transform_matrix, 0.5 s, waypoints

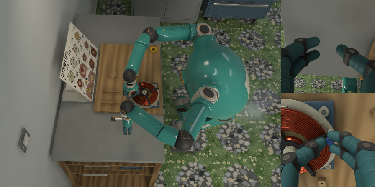R 473 121 73, -5 -9 -99, 100 7 -6, 1, tips 0 -11 145, 12 7 147, -12 8 147. L 471 369 145, -1 0 -100, 12 -99 0, 26, tips 0 22 145, 12 -21 146, -12 -21 146. Base. Camera 410 985 1552, 0 -51 -86, -100 -8 4
right matrix: -0.076 0.996 -0.050 0.473 0.993 0.071 -0.091 0.121 -0.087 -0.057 -0.995 0.073; gripper: 0.001; thumb: 0.000 -0.011 0.145; index: 0.012 0.007 0.147; middle: -0.012 0.008 0.147
left matrix: 0.993 0.122 -0.006 0.471 0.122 -0.993 -0.003 0.369 -0.007 0.003 -1.000 0.145; gripper: 0.026; thumb: 0.000 0.022 0.145; index: 0.012 -0.021 0.146; middle: -0.012 -0.021 0.146
base: 0.000 0.000 0.000

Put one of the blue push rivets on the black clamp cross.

right matrix: -0.076 0.996 -0.048 0.474 0.993 0.071 -0.092 0.120 -0.088 -0.055 -0.995 0.071; gripper: 0.000; thumb: 0.000 -0.004 0.143; index: 0.012 0.002 0.145; middle: -0.012 0.003 0.145
left matrix: 0.993 0.122 -0.007 0.471 0.122 -0.993 -0.003 0.369 -0.007 0.002 -1.000 0.145; gripper: 0.025
